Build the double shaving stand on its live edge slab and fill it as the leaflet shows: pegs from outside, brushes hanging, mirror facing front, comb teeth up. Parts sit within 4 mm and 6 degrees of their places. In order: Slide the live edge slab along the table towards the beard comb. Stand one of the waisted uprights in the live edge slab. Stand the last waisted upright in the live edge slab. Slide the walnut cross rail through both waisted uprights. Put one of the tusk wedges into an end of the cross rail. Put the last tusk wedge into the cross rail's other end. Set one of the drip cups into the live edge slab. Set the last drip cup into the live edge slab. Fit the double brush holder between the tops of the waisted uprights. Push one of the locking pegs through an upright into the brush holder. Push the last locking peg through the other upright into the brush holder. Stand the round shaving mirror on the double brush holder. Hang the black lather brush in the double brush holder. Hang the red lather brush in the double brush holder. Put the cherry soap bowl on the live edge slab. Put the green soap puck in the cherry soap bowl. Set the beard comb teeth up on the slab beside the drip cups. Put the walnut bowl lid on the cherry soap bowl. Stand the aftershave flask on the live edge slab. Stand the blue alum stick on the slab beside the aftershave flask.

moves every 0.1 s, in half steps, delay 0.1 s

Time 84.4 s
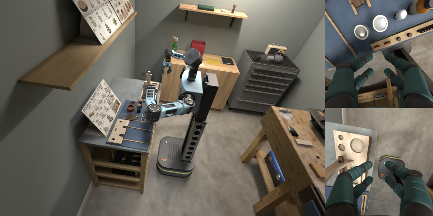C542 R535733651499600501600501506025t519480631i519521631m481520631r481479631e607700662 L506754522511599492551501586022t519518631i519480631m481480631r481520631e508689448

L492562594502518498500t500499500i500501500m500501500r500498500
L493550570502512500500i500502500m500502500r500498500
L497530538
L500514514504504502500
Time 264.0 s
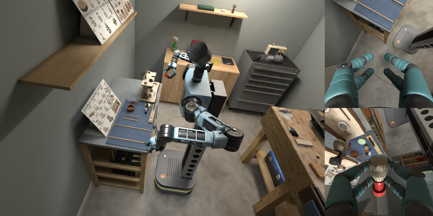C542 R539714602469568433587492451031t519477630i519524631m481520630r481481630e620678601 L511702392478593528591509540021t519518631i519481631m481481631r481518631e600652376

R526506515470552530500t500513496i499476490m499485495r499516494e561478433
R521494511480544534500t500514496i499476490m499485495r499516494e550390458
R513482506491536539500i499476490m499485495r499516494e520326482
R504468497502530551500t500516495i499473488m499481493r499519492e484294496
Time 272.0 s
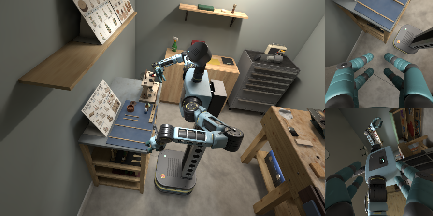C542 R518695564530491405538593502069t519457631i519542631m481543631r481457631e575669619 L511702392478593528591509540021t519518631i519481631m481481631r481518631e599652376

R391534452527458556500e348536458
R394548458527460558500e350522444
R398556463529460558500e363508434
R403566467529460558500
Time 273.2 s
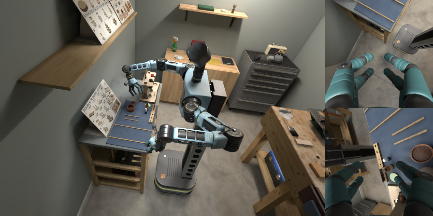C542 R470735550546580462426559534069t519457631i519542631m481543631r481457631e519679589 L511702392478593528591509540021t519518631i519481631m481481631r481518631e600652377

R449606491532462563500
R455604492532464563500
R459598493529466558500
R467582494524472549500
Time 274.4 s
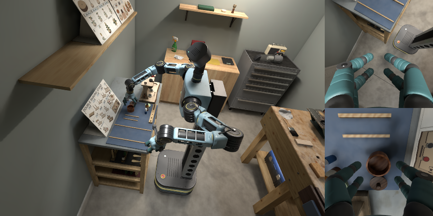C542 R456765549500600500401500512069t519457631i519542631m481543631r481457631e518684586 L511702392478593528591509540021t519518631i519481631m481481631r481518631e600652377

R504500502
R503500504
hold
hold
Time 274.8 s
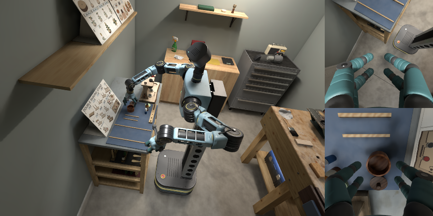C542 R456765549500600500401500512069t519457631i519542631m481543631r481457631e518684586 L511702392478593528591509540021t519518631i519481631m481481631r481518631e600652377

hold
R504516502
R504532502
R506544503
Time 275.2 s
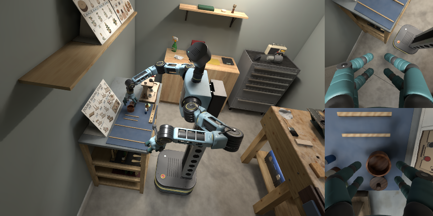C542 R456767550500600500401500512069t519457631i519542631m481543631r481457631e518686585 L511702392478593528591509540021t519518631i519481631m481481631r481518631e600652377

R504542502500502502500
R504540502
R502532500
R502522500
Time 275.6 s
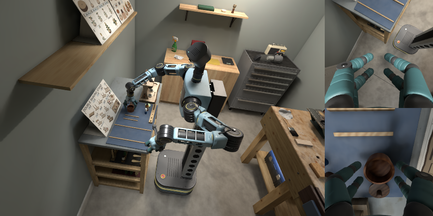C542 R456774550500600500401500513069t519457631i519542631m481543631r481457631e518688584 L511702392478593528591509540021t519518631i519481631m481481631r481518631e600652377

hold
R502502502
Rt500506500i500495500m500495500r500506500
Rt500503500i500496500m500496500r500504500
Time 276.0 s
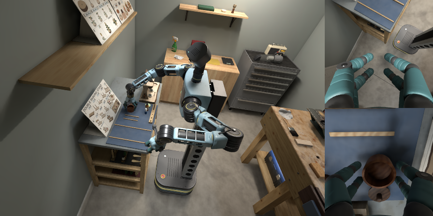C542 R456776550499600500401499513069t519457631i519542631m481543631r481457631e518690583 L511702392478593528591509540021t519518631i519481631m481481631r481518631e600652377

Rt500512499i500482498m500482498r500518498
Rt500505500i500495500m500495500r500505500
Rt500505500i500499500m500495500r500501500
Rt500509499i500486498m500486498r500515498
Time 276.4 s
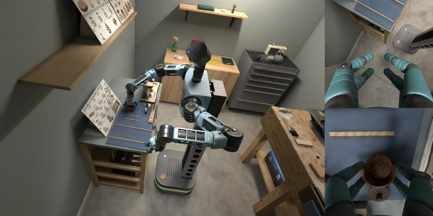C542 R456776550499600500401499513055t519464631i519535631m481535631r481464631e518690583 L511702392478593528591509540021t519518631i519481631m481481631r481518631e600652377

Rt500519496i500470492m500471492r500530492
Rt500526492i500459485m500460485r500540485
R502496500t500523494i500463487m500464487r500536487
R502484500t499520496i500467490m500468490r500532490
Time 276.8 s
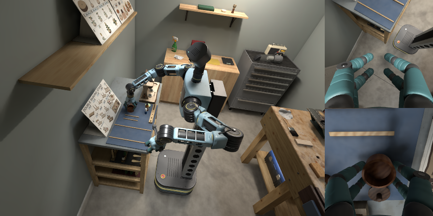C542 R456776550499600500401499513051t519467630i519534631m481533631r481467631e518690583 L511702392478593528591509540021t519518631i519481631m481481631r481518631e600652377

R502472500t499517497i500470492m500471492r500528492
R502466502t499515497i500473493m500473493r500526493
R504468502i500474494m500475494r500525494
R504478502t499514497i500475494m500476494r500524494
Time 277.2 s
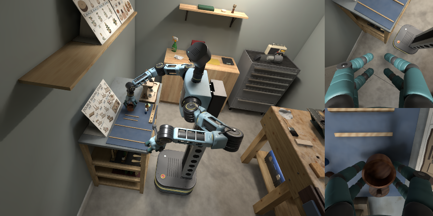C542 R456772550499600500401499513051t519467630i519534631m481534631r481467631e518688584 L511702392478593528591509540021t519518631i519481631m481481631r481518631e600652377

hold
Ri500476494r500523494
hold
hold
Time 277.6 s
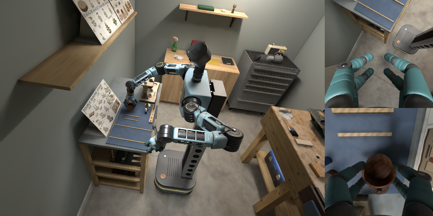C542 R456770550499600500401499513051t519466630i519534631m481534631r481466631e519687585 L511702392478593528591509540021t519518631i519481631m481481631r481518631e600652377

R495482522500506498500
R488464545502514498500
R480440574504522501500
R478426594504528501500
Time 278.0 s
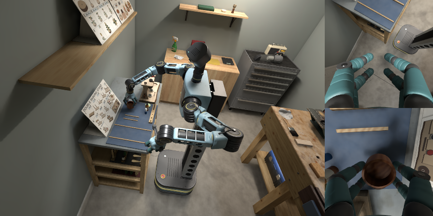C542 R454764556500600501402500520051t519466630i519534631m481534631r481466631e519684588 L511702392478593528591509540021t519518631i519481631m481481631r481518631e600652377

R478416606504530501500
R480410610504532501500
R484408611504532502500
R487408613504534502500
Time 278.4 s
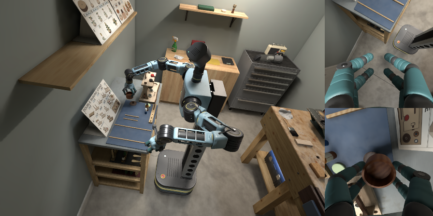C542 R451751573500600503407499536051t519466630i519534631m481534631r481466631e522679593 L511702392478593528591509540021t519518631i519481631m481481631r481518631e600652377

R492408612501532504500
R495410614501532506500
R501412615499530508500
R505414618499528508500
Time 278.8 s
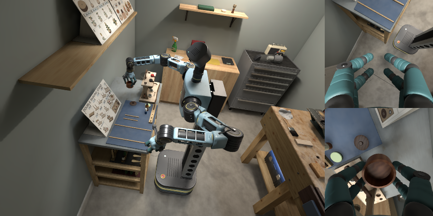C542 R449735593497600504416496554051t519466630i519534631m481534631r481466631e526672599 L511702392478593528591509540021t519518631i519481631m481481631r481518631e600652377

R511418618499528510500
R515420621500526512500
R520426624502526514500
R524434626502524514500
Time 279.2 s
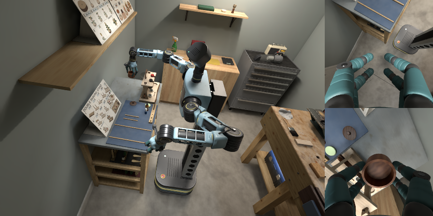C542 R451718618490599504428490569051t519466630i519534631m481534631r481466631e533666605 L511702392478593528591509540021t519518631i519481631m481481631r481518631e600652377

R530444629504524515500
R534454631506522517500
R539470634508522517500
R545484635512520518500
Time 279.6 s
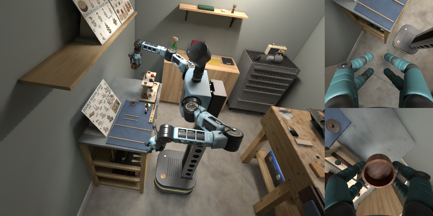C542 R456711638483598507439483577051t519466630i519534631m481534631r481466631e537664608 L511702392478593528591509540021t519518631i519481631m481481631r481518631e600652377

R551502634514518516500
R558520628516518514500
R564542617517518512500
R569562604515518510500
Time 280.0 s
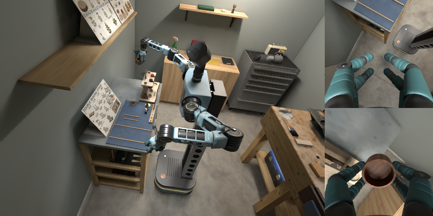C542 R467713665475595519452471582051t519466630i519534631m481534631r481466631e545666612 L511702392478593528591509540021t519518631i519481631m481481631r481518631e600652376

R576582582509520505500
R579598561504522502500
R582608535498526498500
R583612511491530495500
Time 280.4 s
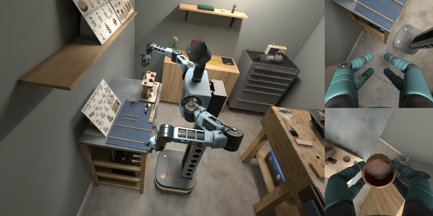C542 R479727676475594525462467586051t519466630i519534631m481534631r481466631e551670615 L511702392478593528591509540021t519518631i519481631m481481631r481518631e600652376

R584612489483534492500
R584610473477538489500
R586602455474542487500
R586596442470546482500
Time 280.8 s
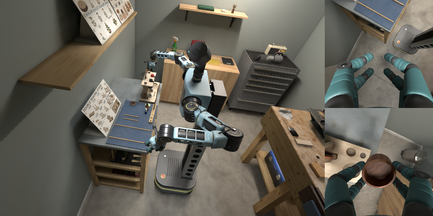C542 R493747674485597519480478596051t519466630i519534631m481534631r481466631e559674617 L511702392478593528591509540021t519518631i519481631m481481631r481518631e599652376

R581588434468546480500
R569582432470544480500e500510498
R542570443478530485500
R512556457487516492500
